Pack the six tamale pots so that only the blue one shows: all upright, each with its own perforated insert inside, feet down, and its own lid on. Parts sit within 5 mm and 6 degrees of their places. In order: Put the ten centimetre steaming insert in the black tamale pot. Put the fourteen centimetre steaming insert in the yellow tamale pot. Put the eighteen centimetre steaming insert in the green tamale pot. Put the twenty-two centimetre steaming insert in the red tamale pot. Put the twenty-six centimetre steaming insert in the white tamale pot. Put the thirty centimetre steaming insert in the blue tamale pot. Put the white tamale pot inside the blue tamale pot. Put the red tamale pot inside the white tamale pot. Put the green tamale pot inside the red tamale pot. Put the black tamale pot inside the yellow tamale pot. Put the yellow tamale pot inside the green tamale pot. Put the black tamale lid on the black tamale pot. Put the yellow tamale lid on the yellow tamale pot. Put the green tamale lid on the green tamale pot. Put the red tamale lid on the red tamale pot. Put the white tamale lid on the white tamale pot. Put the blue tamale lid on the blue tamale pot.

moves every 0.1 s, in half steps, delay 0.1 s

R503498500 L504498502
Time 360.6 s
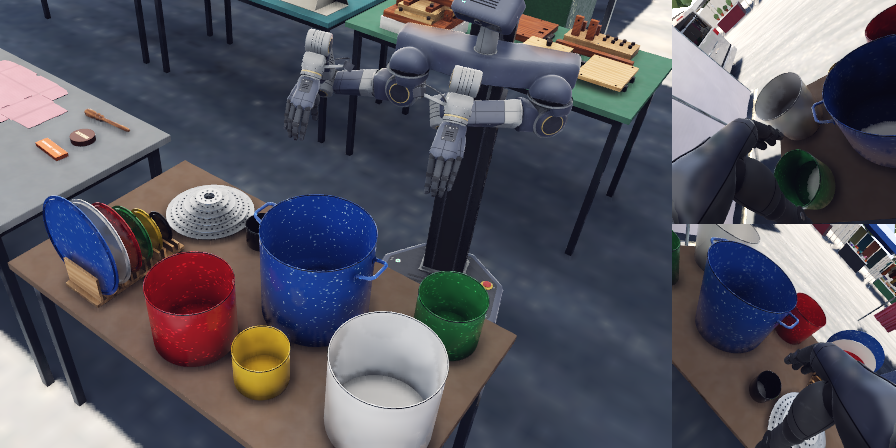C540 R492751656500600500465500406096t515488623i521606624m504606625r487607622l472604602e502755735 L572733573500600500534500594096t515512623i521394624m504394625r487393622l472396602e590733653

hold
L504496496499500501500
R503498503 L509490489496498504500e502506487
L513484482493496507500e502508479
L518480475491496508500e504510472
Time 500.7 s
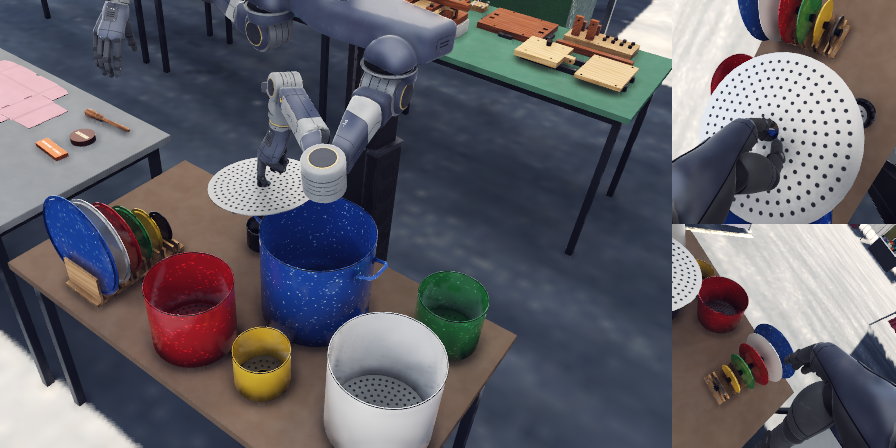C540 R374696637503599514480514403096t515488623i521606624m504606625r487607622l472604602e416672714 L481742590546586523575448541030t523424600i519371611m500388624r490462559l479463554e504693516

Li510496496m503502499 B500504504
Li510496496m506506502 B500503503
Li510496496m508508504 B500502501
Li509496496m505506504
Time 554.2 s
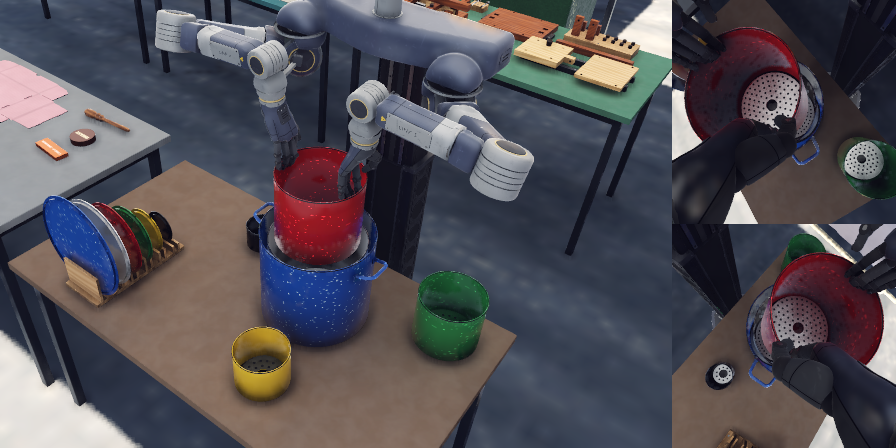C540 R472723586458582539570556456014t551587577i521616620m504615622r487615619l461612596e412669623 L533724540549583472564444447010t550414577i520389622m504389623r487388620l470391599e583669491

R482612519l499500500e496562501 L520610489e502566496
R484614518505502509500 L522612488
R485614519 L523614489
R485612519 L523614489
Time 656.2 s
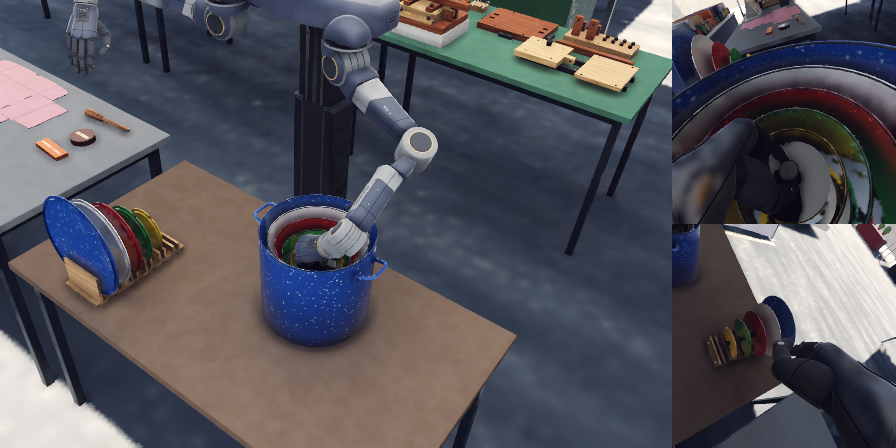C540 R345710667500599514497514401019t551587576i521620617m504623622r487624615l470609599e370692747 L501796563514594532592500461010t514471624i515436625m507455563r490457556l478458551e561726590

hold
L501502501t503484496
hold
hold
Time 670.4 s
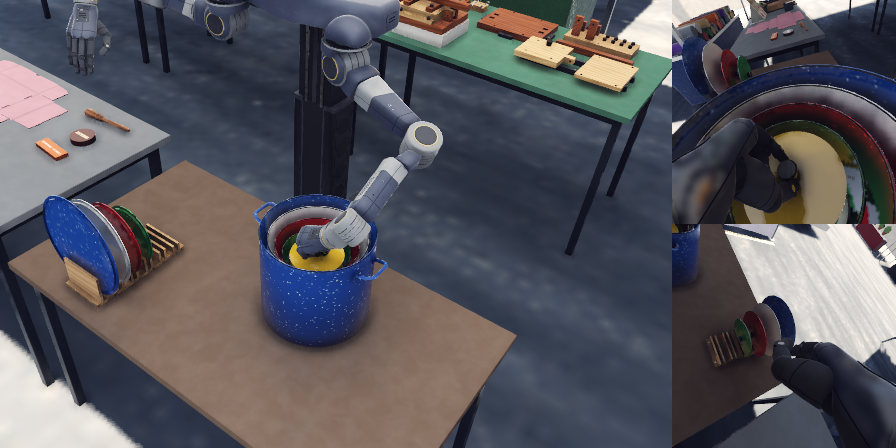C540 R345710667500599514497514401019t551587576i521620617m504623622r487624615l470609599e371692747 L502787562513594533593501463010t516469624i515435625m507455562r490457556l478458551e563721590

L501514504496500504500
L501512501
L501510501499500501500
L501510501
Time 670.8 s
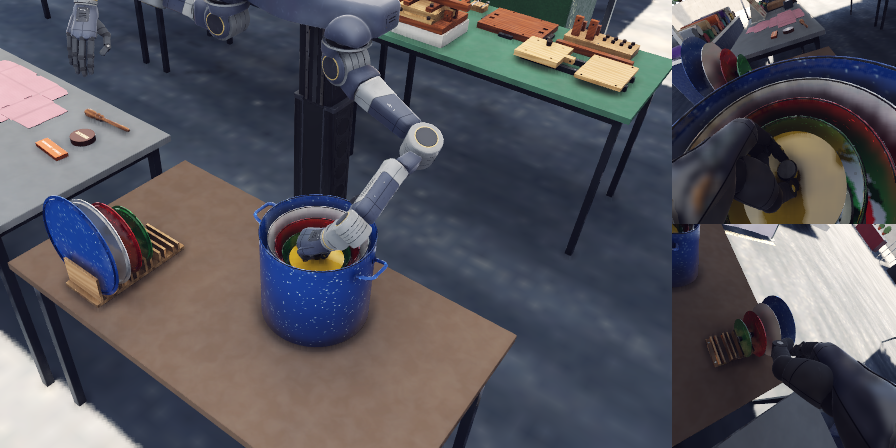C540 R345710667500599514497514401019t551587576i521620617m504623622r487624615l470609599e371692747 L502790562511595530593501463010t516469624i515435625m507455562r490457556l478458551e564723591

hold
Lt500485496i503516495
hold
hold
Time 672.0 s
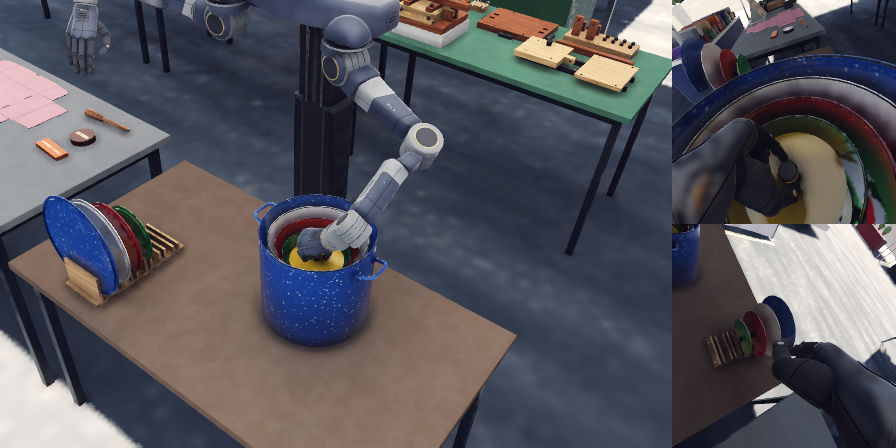C540 R345710667500599514497514401019t551587576i521620617m504623622r487624615l470609599e370692747 L501790562510595530593502463020t516477624i515428625m507456564r490458557l478459552e564723592

L483426508t499503500m499500506r500501504l500501503e512466492
L466414516m499500506r500500503l500500502e506460486
L443416526497502500500r500500502l500500503e498466483
L422430534493502501500r500500502e488476478
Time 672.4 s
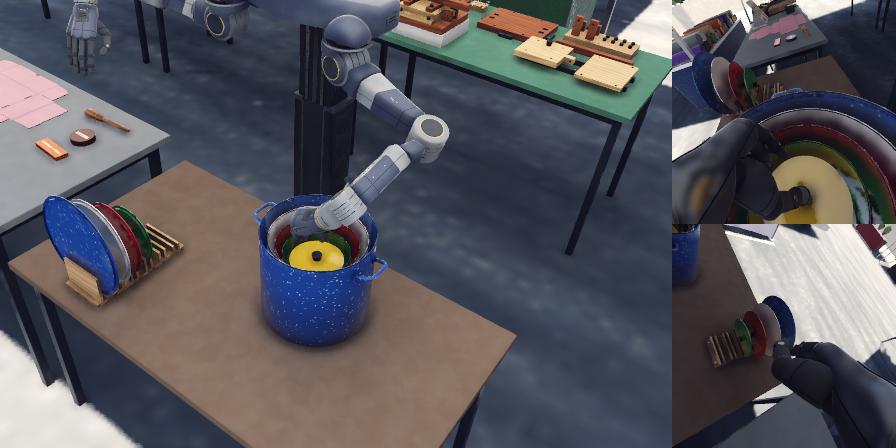C540 R345710667500599514497514401019t551587576i521620617m504623622r487624615l470609599e370692747 L496773564510595529593501463024t515481624i515426625m506456572r490460562l478461556e567717591

L410450538490504504500m500500502r500500502l500500503e478486474
L405466542487506504500r500500502l501500502e467492468
L402480545483506505500r500500502e460494466
L401490546480506505500r500500502l501500501e456494465
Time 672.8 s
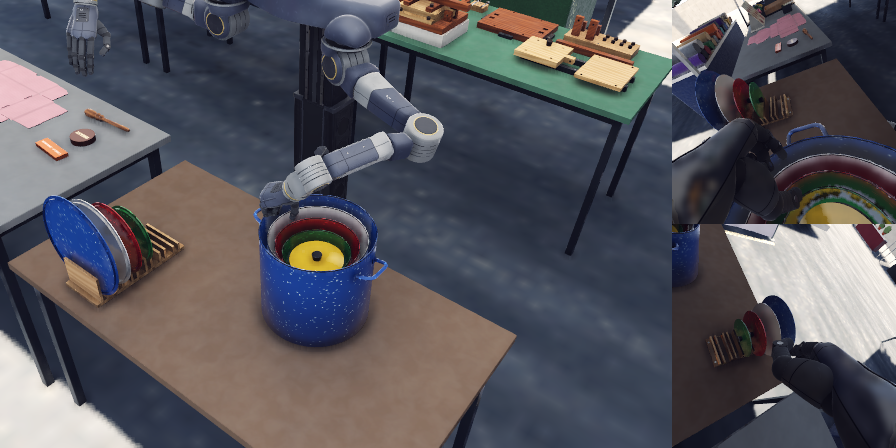C540 R345710667500599514497514401019t551587576i521620617m504623622r487624615l470609599e371692747 L476763572510597521591499459025t515481624i515426625m506456574r490460565l478460559e562713585

L399498548477508508500e445494461
L399506548473510509500e436496461
L401512546470512509500e428494461
L401518546467512509500e415492462
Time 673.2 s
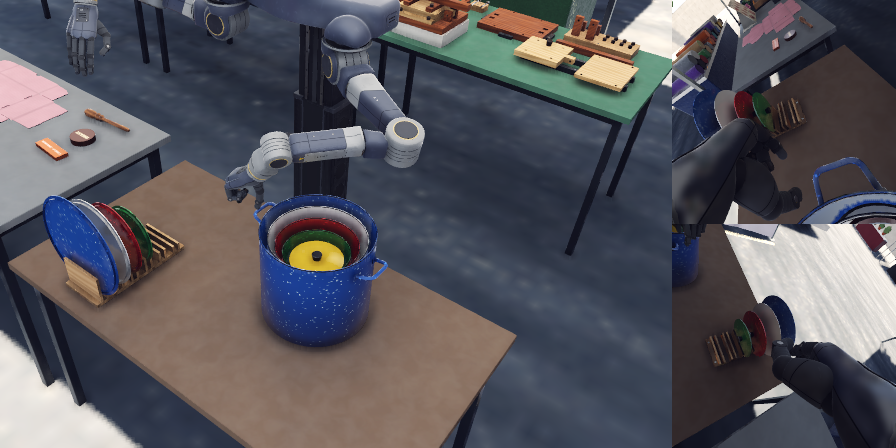C540 R345710667500599514497514401019t551587576i521620617m504623622r487624615l470609599e371692747 L453764581506600502588495454025t515481624i515426625m506456574r490460566l479461560e550711576

L401524546464512509500e405492466
L404526546461514511500e398492473
L405532545459514511500
L407536544459516511500
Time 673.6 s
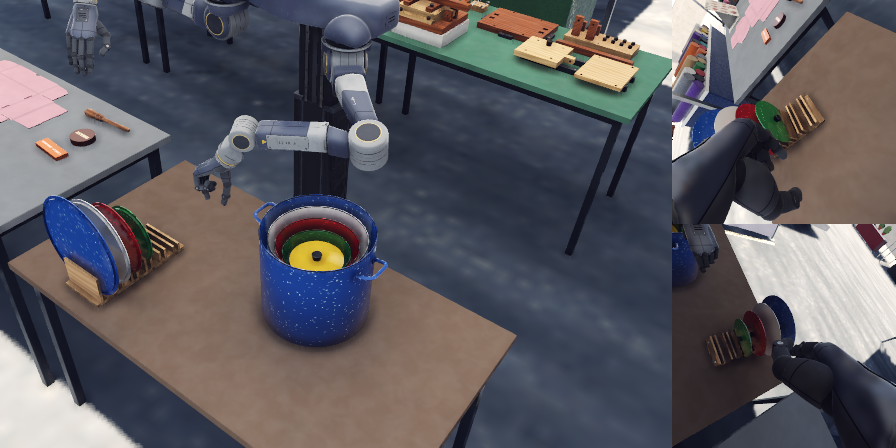C540 R345710667500599514497514401019t551587576i521620617m504623622r487624615l470609599e371692747 L431769590499597475584487447025t515481624i515426625m506456574r490460566l479461560e530709569

L408542545456516511500
L409546544454516513500
L411552542451518513500
L414556540450518514500
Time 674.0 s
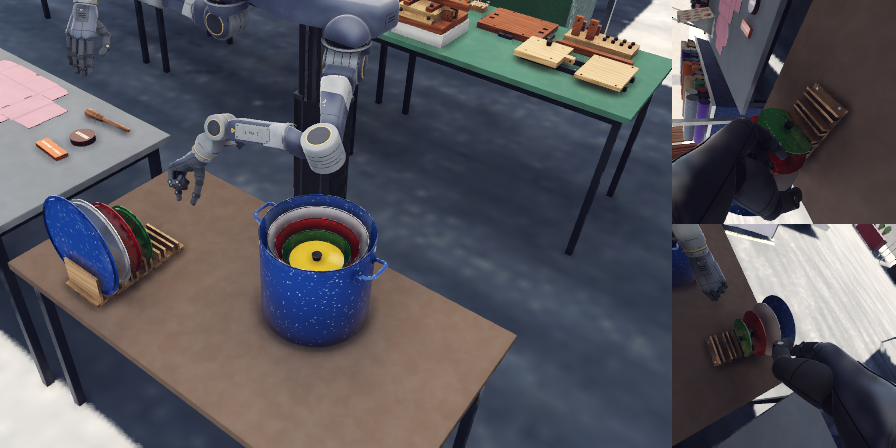C540 R345710667500599514497514401019t551587576i521620617m504623622r487624615l470609599e371692747 L409778599486583446578476443025t515481624i515426625m506456574r490460566l479461560e504713569

L417560537450518514500e396542556
L421568536449518512500e402542567
L422574534449518512500e412548579
L428580532451518513500e423550588
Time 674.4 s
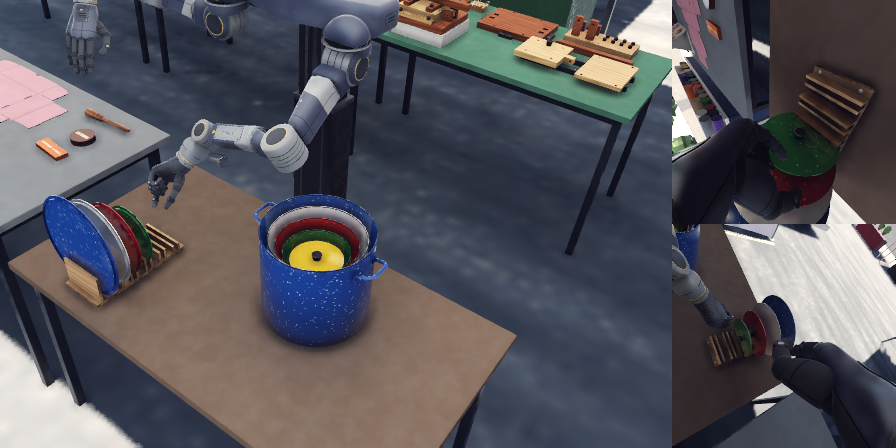C540 R345710667500599514497514401019t551587576i521620617m504623622r487624615l470609599e371692747 L390790607471557423573462444025t515481624i515426625m506456574r490460566l479461560e480722581

L440588526456516511500e439550593
L453590520464514509500e452550595
L473580509476510506500e472542578
L489562500487506504500e485532558
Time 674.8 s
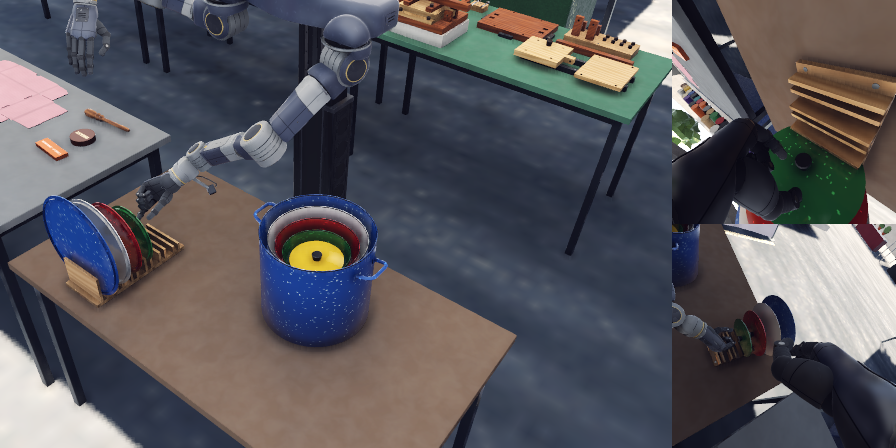C540 R345710667500599514497514401019t551587576i521620617m504623622r487624615l470609599e371692747 L376808613459531414570451449025t515481624i515426625m506456574r490460566l479461560e466733601

L499534496494502503500
hold
hold
L503500497
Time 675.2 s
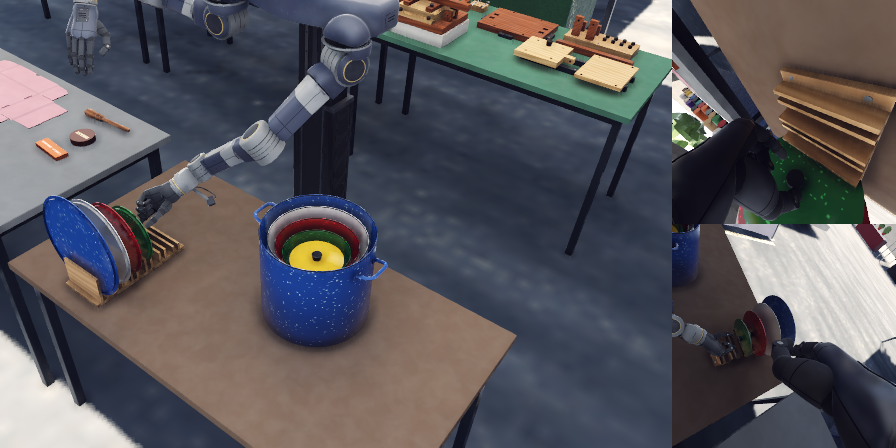C540 R345710667500599514497514401019t551587576i521620617m504623622r487624615l470609599e371692747 L375814613457527414570450449025t515481624i515426625m506456574r490460566l479461560e464737609

hold
L501500499
L496500490
L491502481497498500500
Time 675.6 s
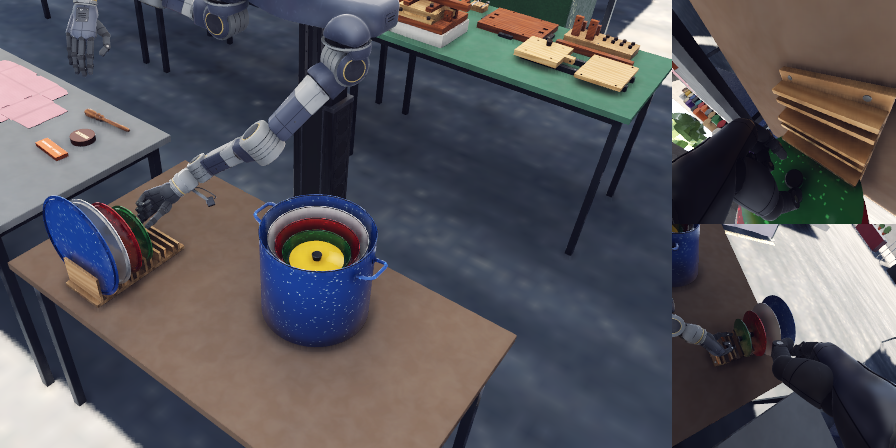C540 R345710667500599514497514401019t551587576i521620617m504623622r487624615l470609599e371692747 L375814613457527414570450449025t515481624i515426625m506456574r490460566l479461560e464737609

L488500478
L489498480
L489496480
L491498481
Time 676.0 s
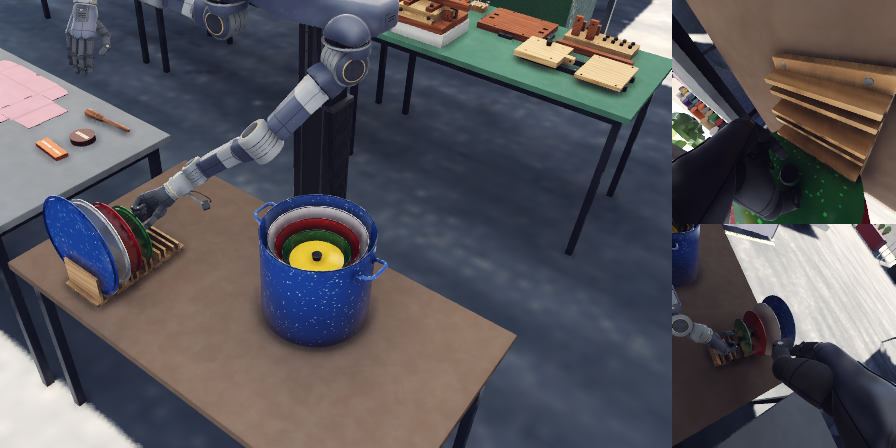C540 R345710667500599514497514401019t551587576i521620617m504623622r487624615l470609599e371692747 L372815608458526413571449451025t515481624i515426625m506456574r490460566l479461560e463737610

L495498489
hold
hold
hold
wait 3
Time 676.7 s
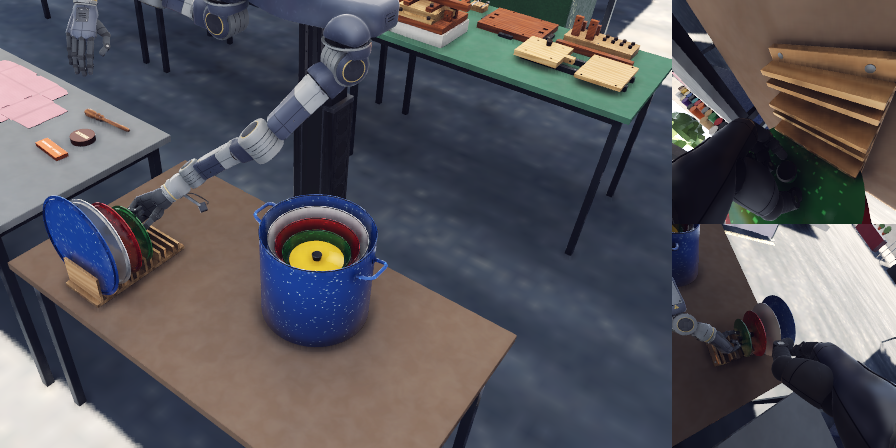C540 R345710667500599514497514401019t551587576i521620617m504623622r487624615l470609599e371692747 L370815606458526413571449451025t515481624i515426625m506456574r490460566l479461560e463736610

hold
Lt500496500i500504500
L501498501
Lt500496500i500504500
Lt500497500i500504500
Lt500497500i500504500
Lt500497500i500504500
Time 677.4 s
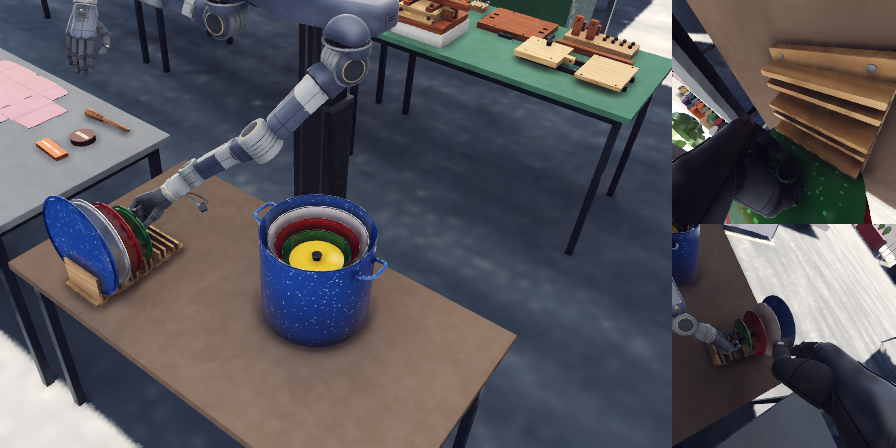C540 R345710667500599514497514401019t551587576i521620617m504623622r487624615l470609599e371692747 L370815606458526413571449451018t515476624i515430625m506456574r490460566l479461560e463736611

Lt500497500i500504500
Lt500497500i500504500
Lt500497500i500504500
Lt500499500i500502500
Lt501492498i501508497m500500498r500499498l500500498
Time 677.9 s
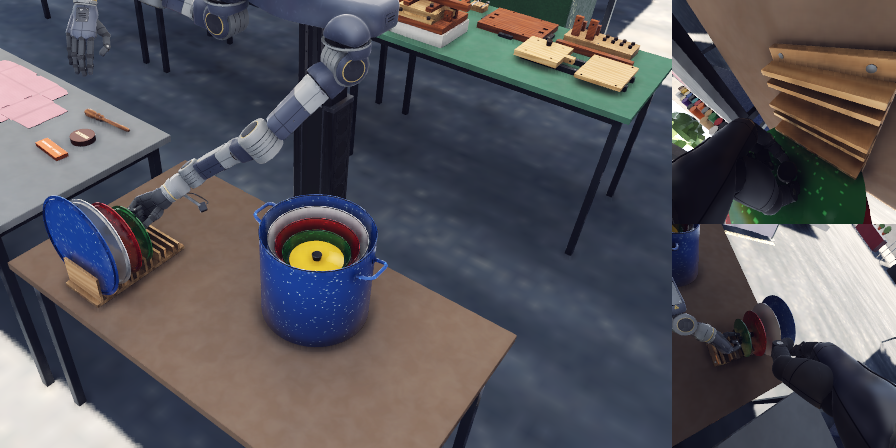C540 R345710667500599514497514401019t551587576i521620617m504623622r487624615l470609599e371692747 L370815606458526413571449451013t515473624i515435626m506456574r490460566l479461560e463736611

L503496500t501486496i502514495m500500497r500500497
L504492502t501484495i502516495m500500497l501500497
L503486503m500500497r500500497
L501474501t501485496m500500497r500500497l501500498
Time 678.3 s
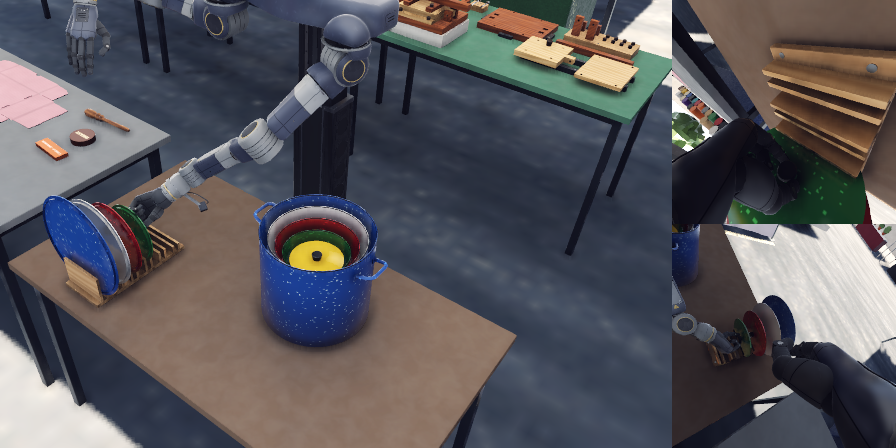C540 R345710667501599514497514401019t551587576i521620617m504623622r487624615l470609599e371692747 L370814606458526413571449451010t516471624i516436625m506456571r490460563l479460557e463736610

L503464500m500500497r500500497l500500498
L504460499m500500497r500500497l500500498
L504462502e498480477
L503474500m500500497r500499497l500499498e496484487
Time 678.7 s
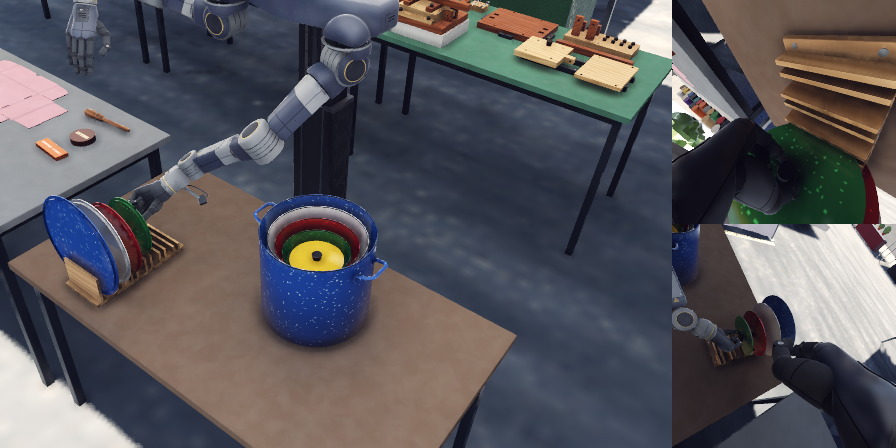C540 R345710667500599514497514401019t551587576i521620617m504623622r487624615l470609599e371692747 L370807606458526413571450450010t516471624i515436625m506456568r491460560l479460554e464734605

hold
Lt500485496m500500497l500499498
Lm500500497r499499499l500499498
L503494503
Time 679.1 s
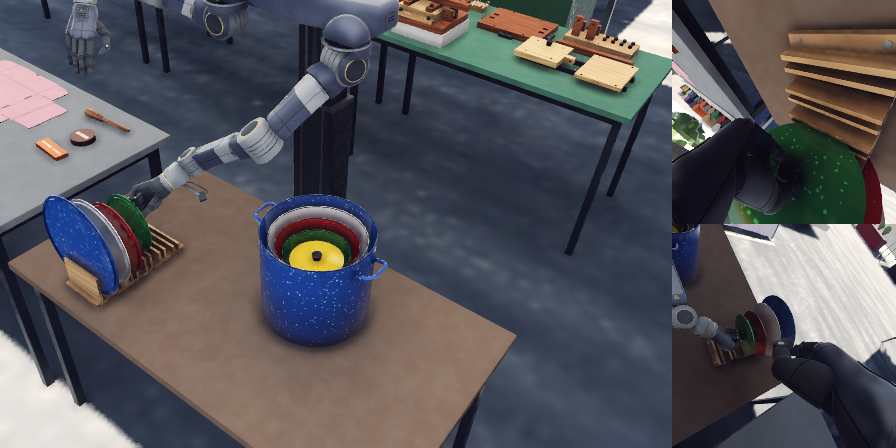C540 R345710667500599514497514401019t551587576i521620617m504623622r487624615l470609599e371692747 L370805606458526413571449451010t515471624i515436625m506456564r491459557l479459552e463732604

L503476500
L504450499i503516495m500499500r500499499
L517424495506498500500
L531408490511496498500e521450437
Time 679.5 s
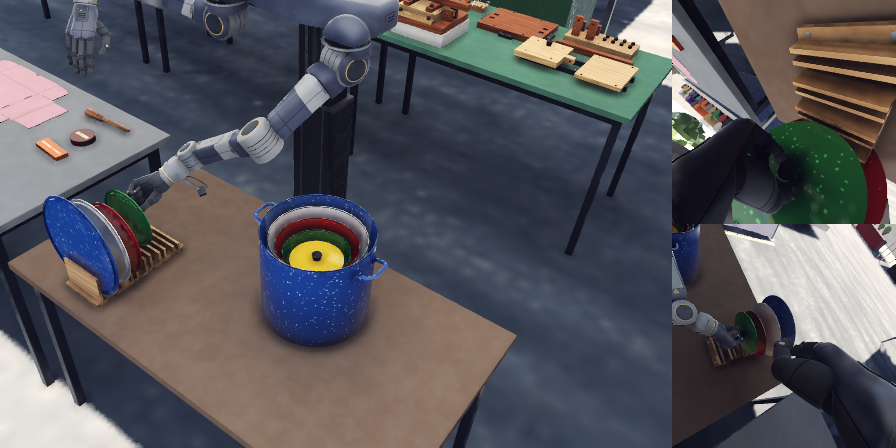C540 R345710667501599514497514401019t551587576i521620617m504623622r487624615l470609599e371692747 L371798606458526413571450450010t515471624i516436625m506456563r490458556l478459551e464730601

L552406482517494495500e536446428
L567410478523492495500e553452425
L579418473527490494500e565456429
L584426470530488494500e573456435
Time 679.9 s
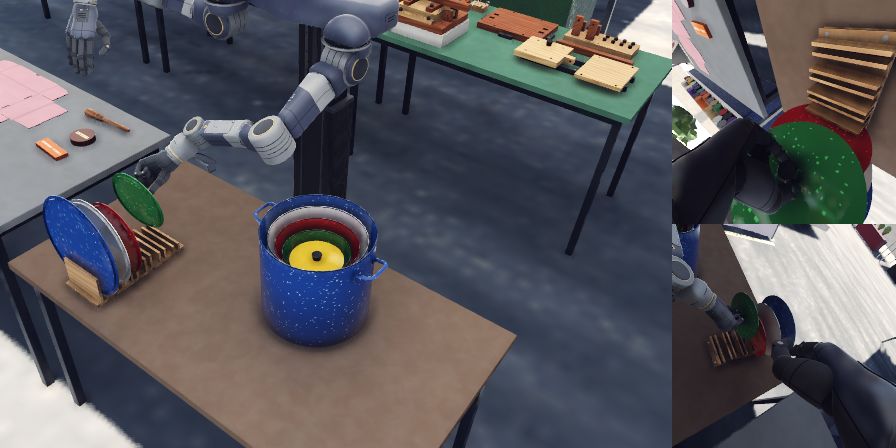C540 R345710667501599514497514401019t551587576i521620617m504623622r487624615l470609599e371692747 L383779603462540417572455446010t515471624i516436625m506455563r490458556l478459551e473719585

L589434469531486493500e581456440
L592440469531488493500
L595444466534488493500
L596448465536486491500
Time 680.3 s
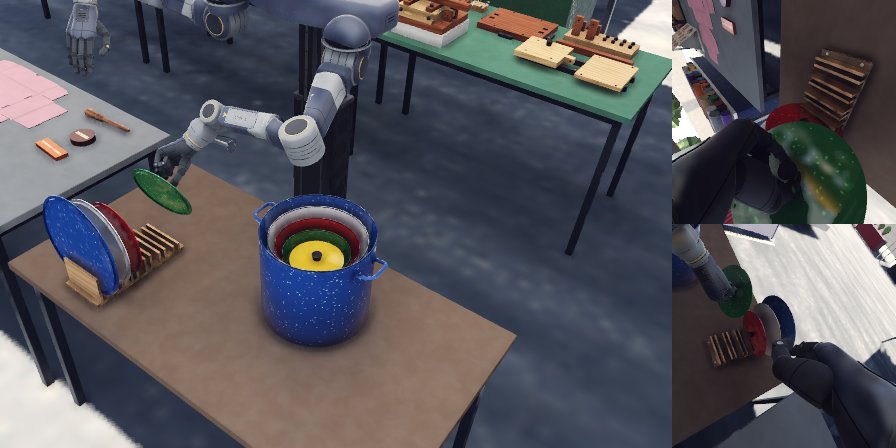C540 R345710667501599514497514401019t551587576i521620617m504623622r487624615l470609599e371692747 L402766596471561426574465443010t515471624i516436625m506455563r490458556l478459551e491710572

L599452465536486491500e613458474
L600456464536486491500e619458484
L600460461536486491500e623464497
L602466462537486493500e626472511
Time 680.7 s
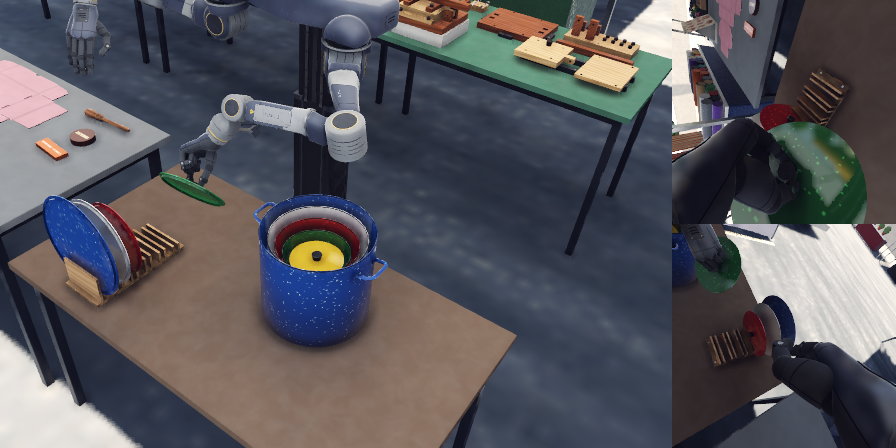C540 R345710667501599514497514401019t551587576i521620617m504623622r487624615l470609599e371692747 L424757589483580442578475442010t515471624i516436625m506455563r490458556l478459551e516702566

L603470461538486491500e624486524
L603472461538486491500e615500535
L603478461538486491500t502486496r500499499e605504542
L605484460538486491500e590512547
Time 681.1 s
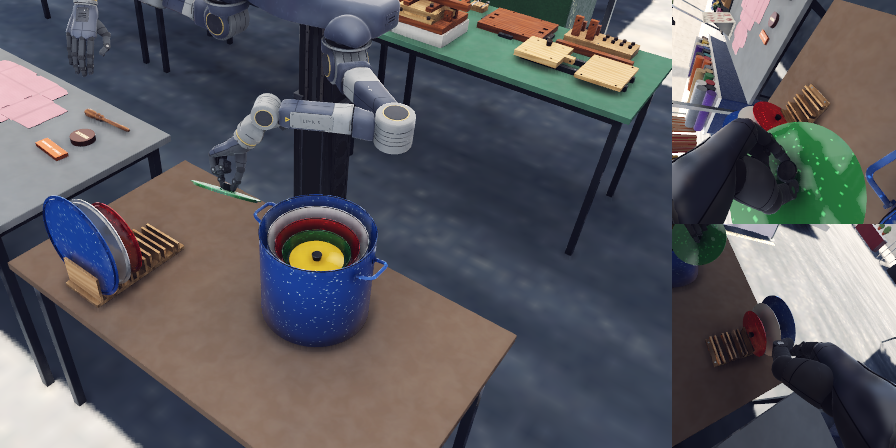C540 R345710667500599514497514401019t551587576i521620617m504623622r487624615l470609599e371692747 L446751581492593465582486445010t515471624i516436625m506455563r490458556l478459551e543698571

L603488458538486491500e582518549
L605494460540486493500e569524550
L605502460540486493500e554524546
L605512460538486491500e541516538
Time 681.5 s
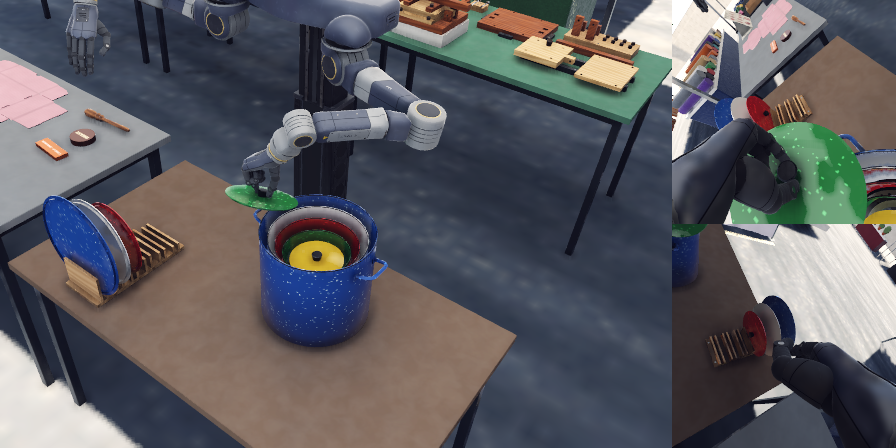C540 R345710667500599514497514401019t551587576i521620617m504623622r487624615l470609599e371692747 L469750574500600493587496450011t516471624i516436625m506455563r490457556l478459551e562702582

L602524460537486490500e527516529
L598536461536486491500e519520523
L589556466531488493500e509524516
L577572471527490494500e498530507
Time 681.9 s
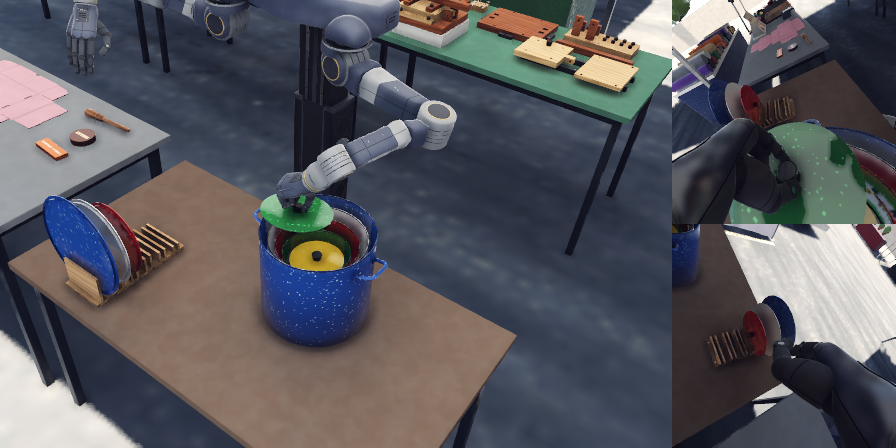C540 R345710667500599514497514401019t551587576i521620617m504623622r487624615l470609599e370692747 L491757566505598520591504459011t515471624i516436625m506455563r490457556l478459551e569707590

L556584481520494495500e490538504
L536590488511496495500e482538495
L517576495504498496500e483532497
L506554500e487524498
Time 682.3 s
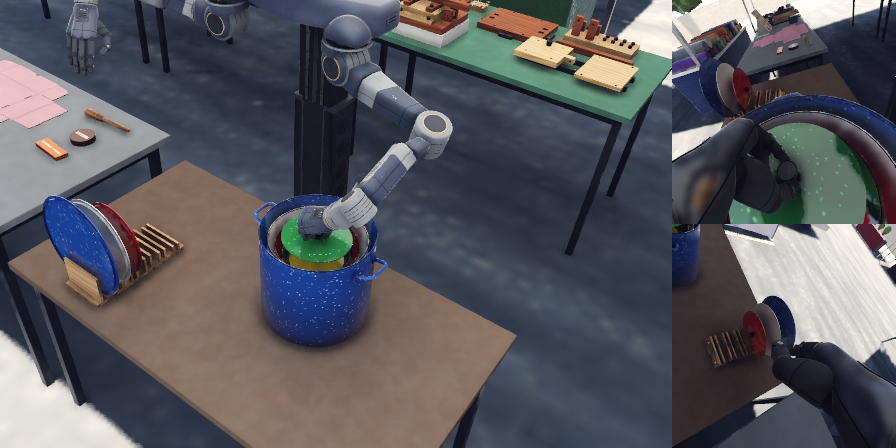C540 R345710666500599514497514401019t551587576i521620617m504623622r487624615l470609599e370692747 L502775563507594534593506464011t515471624i516436625m506455563r490457556l478459551e568714591

L500528503
hold
L501498501
hold
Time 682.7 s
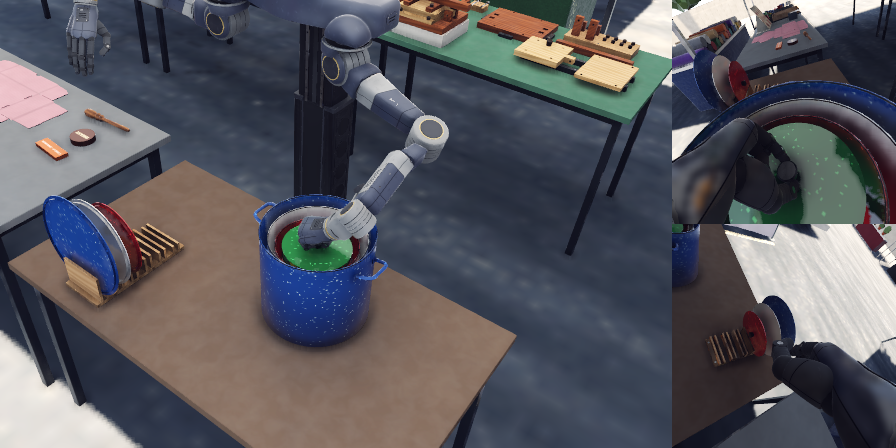C540 R345710667500599514497514401019t551587576i521620617m504623622r487624615l470609599e371692747 L502781563507594534593505464011t515471624i516436625m506455563r490457556l478459551e567718591

L500500500
L499506501497500494500
L496512501495500491500
L499512501
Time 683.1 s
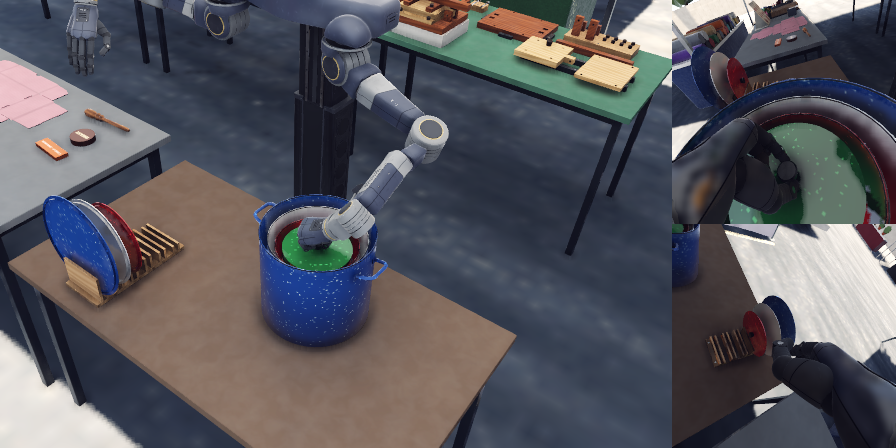C540 R345710667500599514497514401019t551587576i521620617m504623622r487624615l470609599e371692747 L502782563510594532593502464011t515471624i516436625m506455563r490457556l478459551e567718591

L501510501499500499500
L501510501
L501510501
hold
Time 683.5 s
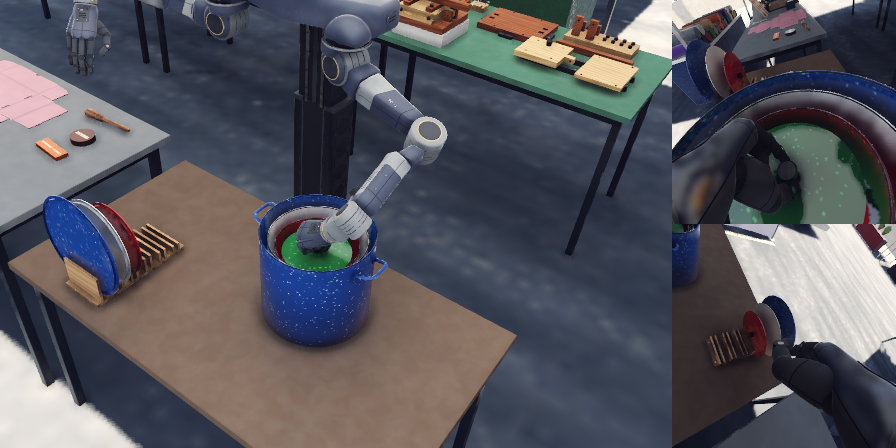C540 R345710667500599514497514401019t551587576i521620617m504623622r487624615l470609599e371692747 L501785562511594531593501464011t515471624i516436625m506455563r490457556l478459551e566718591

hold
Lt502489497i501512496
L500498503t500496499i500504499
Lt500501500i500499500
L501496501t500502500i501498500
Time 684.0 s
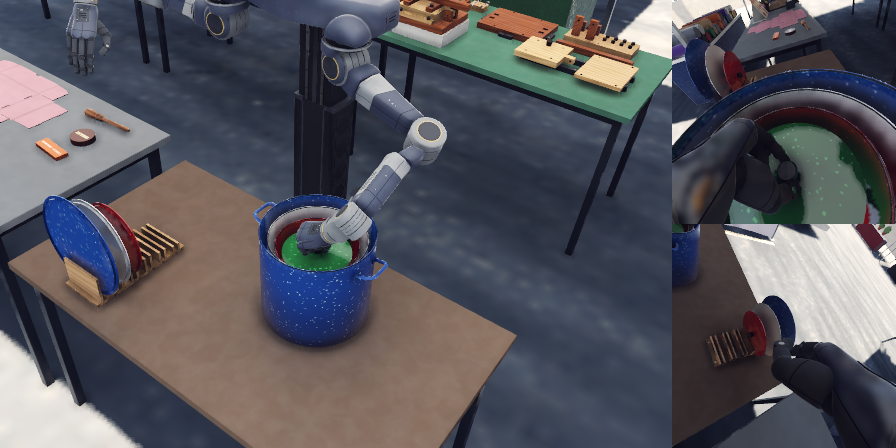C540 R345710667500599514497514401019t551587576i521620617m504623622r487624615l470609599e371692747 L501785563511594531593501464011t516472624i516436625m506455563r490457556l478459551e566719591

Lt500503500i500497500
L501492501t500504500i500496500
L501484501t500508500i500492500m500501505r500502504l500500503
L501476501i499493500m500502507r500501503l500501503
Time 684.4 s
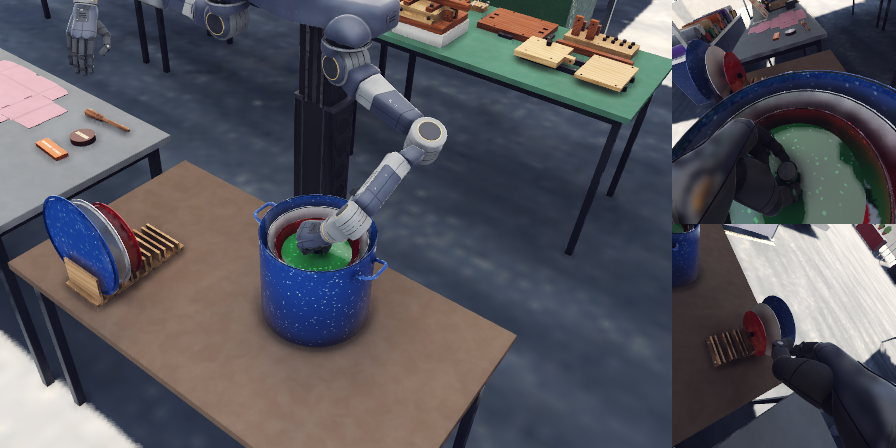C540 R345710667500599514497514401019t551587576i521620617m504623622r487624615l470609599e371692747 L501784563511594531593501464016t515475624i516432625m506455563r490457556l478459551e566719591

L501468501m500502508r500502507l501502506e504480493
L501466501m500500506r500501504l500501504
L501478501l500500503
Lm500499502r500500502l500500502
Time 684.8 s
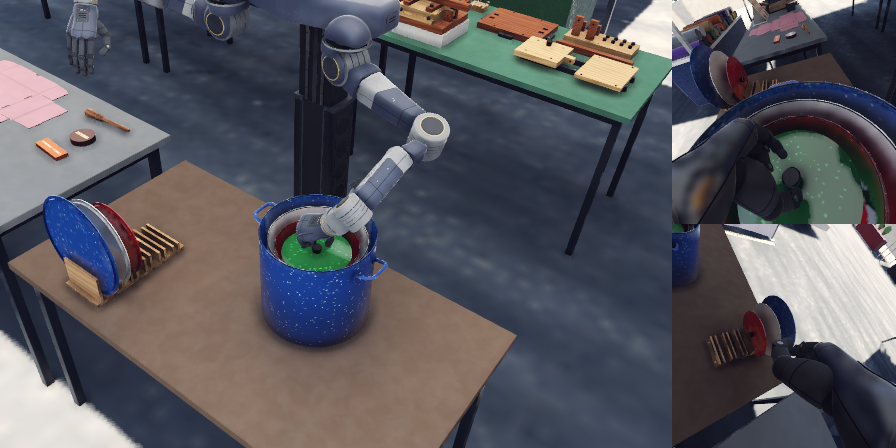C540 R345710667500599514497514401019t551587576i521620617m504623622r487624615l470609599e370692747 L501778563512594531593500464025t515481624i515425625m506457572r490460562l479460556e567715590

hold
Lm500500501r500500502
Lr500500502l500500501
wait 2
L500500503l501501501
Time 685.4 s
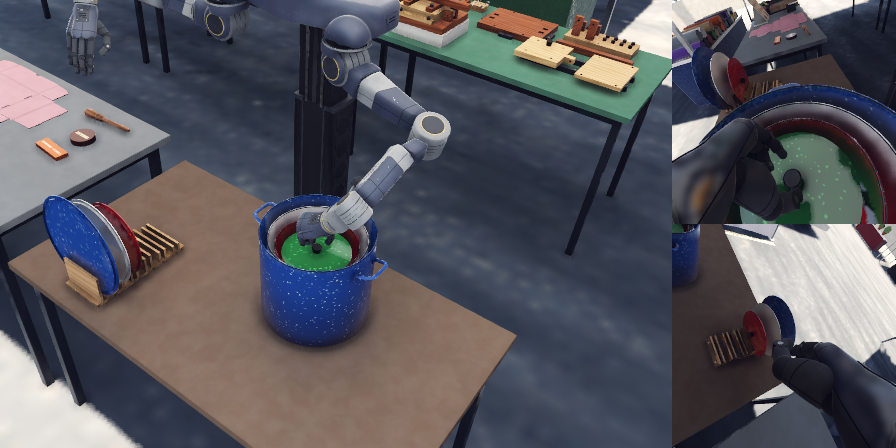C540 R345710667500599514497514401019t551587576i521620617m504623622r487624615l470609599e370692747 L501777563511594531593501464026t515482624i515425625m506457574r490460565l478460559e567715590

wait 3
Lt500501501i500498501m500500501
Lt500507502i501491502m499499512
Lt500518501i504482501m499490532
Lt500524499i505476499m499462546
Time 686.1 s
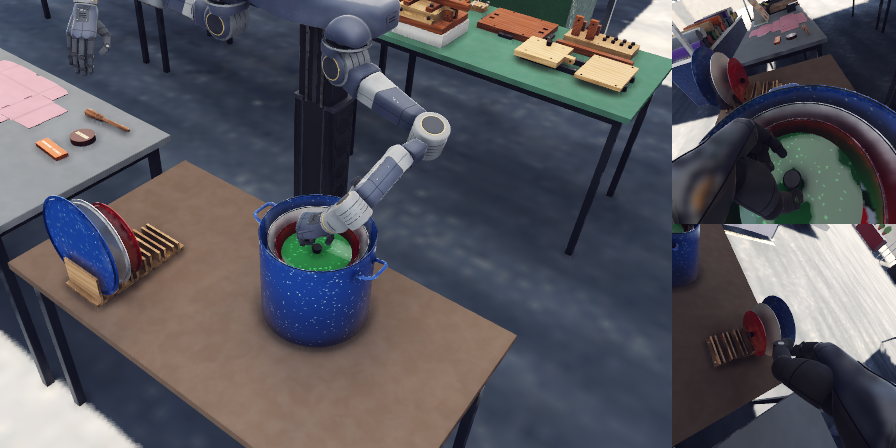C540 R345710667500599514497514401019t551587576i521620617m504623622r487624615l470609599e370692747 L501777563511594531593501464030t515484625i515421627m506457577r490460566l479461560e567715590

Lt500523497i503481497m500441536
Li505488498m501449517
Lm501475502
Lm501491500
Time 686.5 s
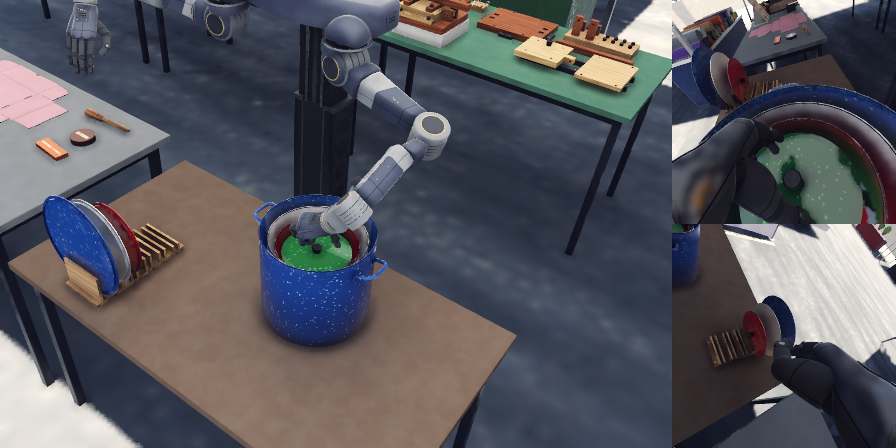C540 R345710667500599514497514401019t551587576i521620617m504623622r487624615l470609599e370692747 L501777563511594531593501464096t515510623i521396625m505403626r490460566l479461560e567715590

hold
Lm500497500
hold
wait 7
L494480508t500486502i500512501m500509500
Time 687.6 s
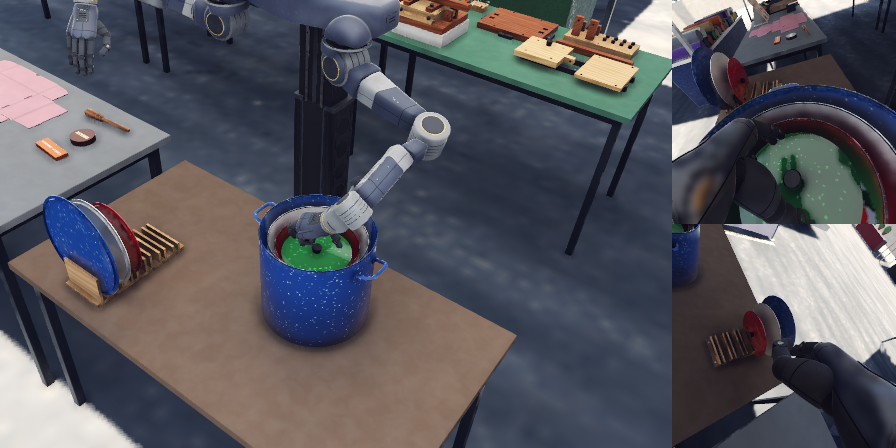C540 R345710667500599514497514401019t551587576i521620617m504623622r487624615l470609599e370692747 L501777563511594531593501464096t515512623i524395624m506393625r490460566l479461560e567715590

L482458519t500483502i500516501m500512500
L463448540497502500500t500485501i500514501m500512500e507478499
L444450558494502500500t500490500i500512500m500512500e507478499
L428460567491502503500t500490500i500512500m500512500e497490494
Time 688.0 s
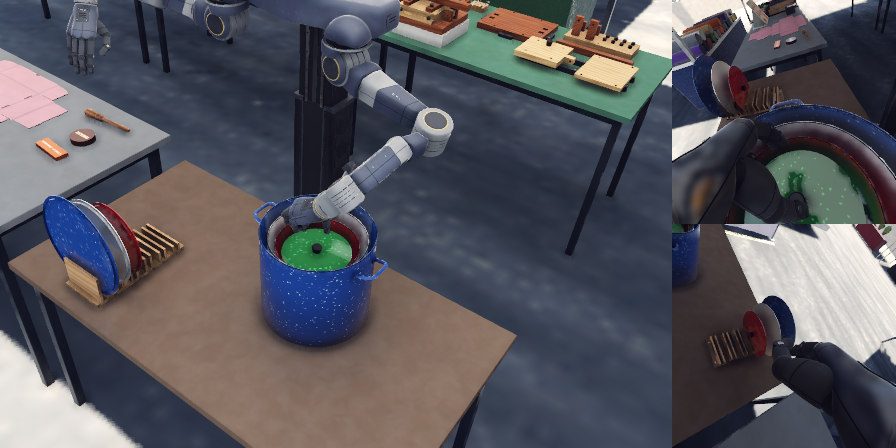C540 R345710666500599514497514401019t551587576i521620617m504623622r487624615l470609599e370692747 L495769568512595530593500463072t515495625i524411626m506406625r490460566l479461560e569712591

L420468569490504504500t500487500i500511500m500512500e488498487
L417474569486506505500t500489500i500505500m500512500e481496480
L414480566481506506500t500497500i500505500m500507500e473490471
L412484564478508509500t500498500i500504500m500505500e460492463
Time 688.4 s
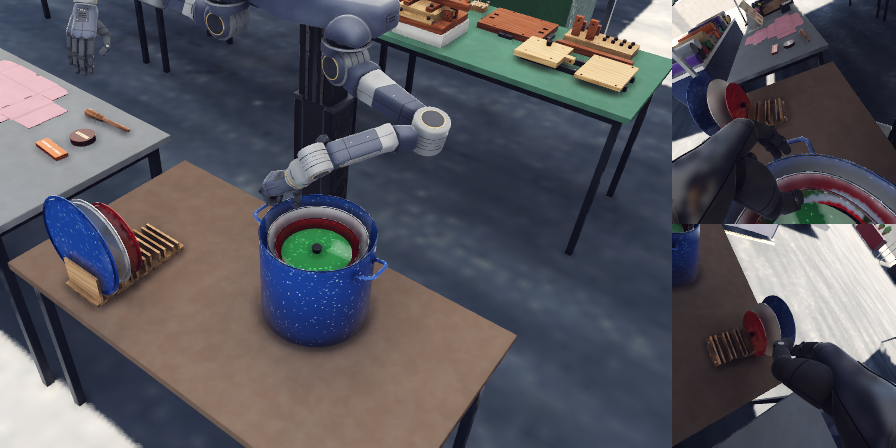C540 R345710667500599514497514401019t551587576i521620617m504623622r487624615l470609599e370692747 L477762583510597520592498460045t515482625i524422626m506422626r490460566l479461560e567710588

L410486562474510510500t500499499i500502499m500501499e448490456
L408490556471510510500t500492498i500504499m500504499r500500499l500499498e432482448
L406494552467510512500t500498500i500502500m500502500r499500500l500500499
L402496548464512514500t500494499i500504500m500504500r500500499l500500499
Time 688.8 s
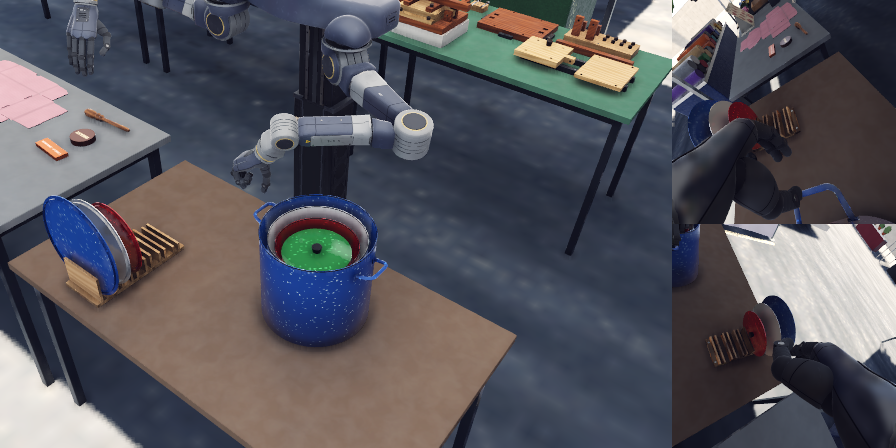C540 R345710667500599514497514401019t551587576i521620617m504623622r487624615l470609599e370692747 L456760595505600499589495454037t515478624i524427625m506426625r490460565l479461559e555707578

L399498545461514514500t500502501i500499501m500500501r500500501l500500501
L400502539457516516500i500498500
L400504533454518515500m500499500
L400508528453518517500e365498490
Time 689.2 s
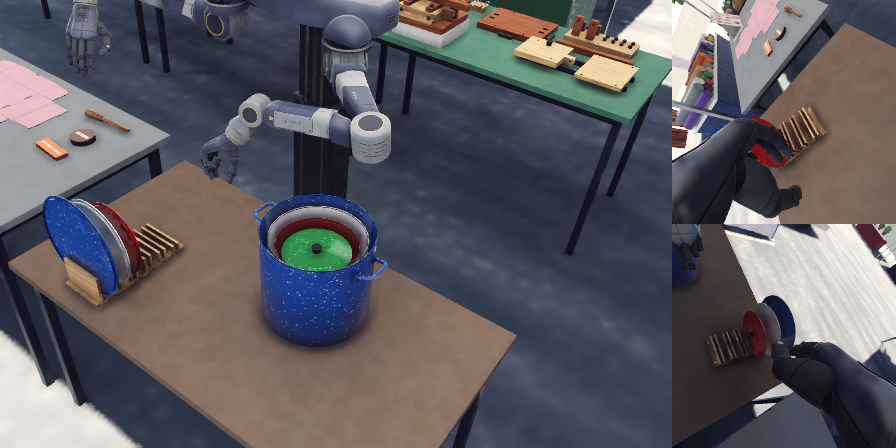C540 R345710667500599514497514401019t551587576i521620617m504623622r487624615l470609599e370692747 L433760603492595470584489446037t515479625i524427625m506426626r490460566l479461560e530703568

L403510522451516518500e370504504
L406514517448516518500
L409516511448518518500
L414518504450518517500
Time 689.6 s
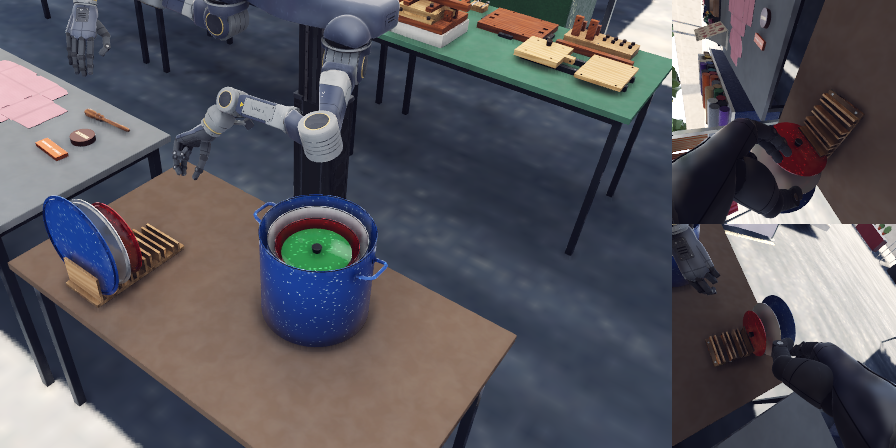C540 R345710667500599514497514401019t551587576i521620617m504623622r487624615l470609599e371692747 L411762607476576440578479441038t515479625i524426625m506426625r490460566l479461560e502704568

L415522497450518517500
L417526493450518517500e424518538
L418528492448516518500e431518540
L421532489448516518500
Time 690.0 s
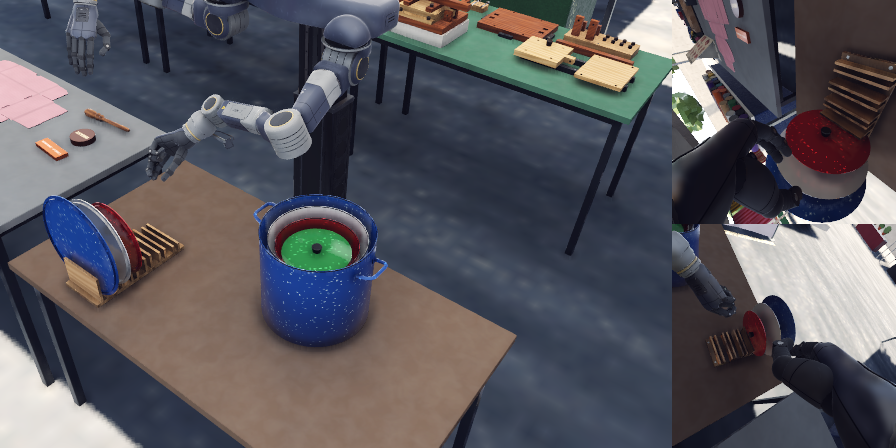C540 R345710667500599514497514401019t551587576i521620617m504623622r487624615l470609599e371692747 L391765607458547422573466441038t515479625i524426625m506426625r490460566l479461560e483708575

L424536483449518515500
L427544481450518514500
L434550479454516515500
L455552482467510512500
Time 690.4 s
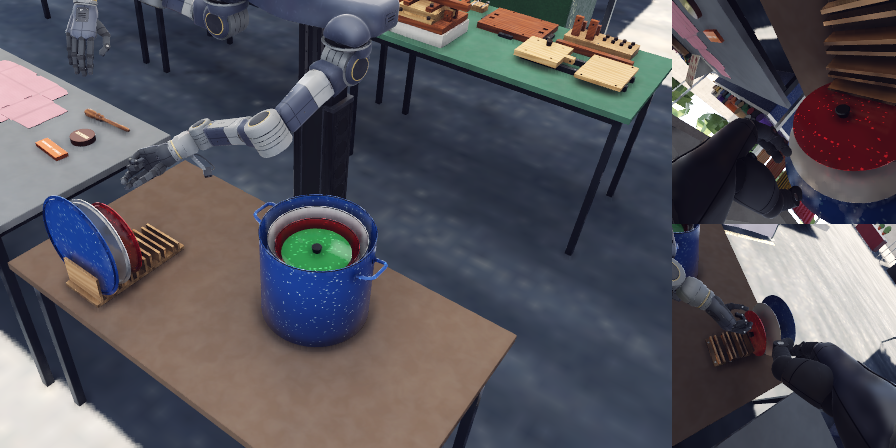C540 R345710667500599514497514401019t551587576i521620617m504623622r487624615l470609599e371692747 L373772605444511418570454446038t515479625i524426625m506426625r490460566l479461560e470714585

L475548485479506506500
L492530488e489516518
hold
L504498496499500501500
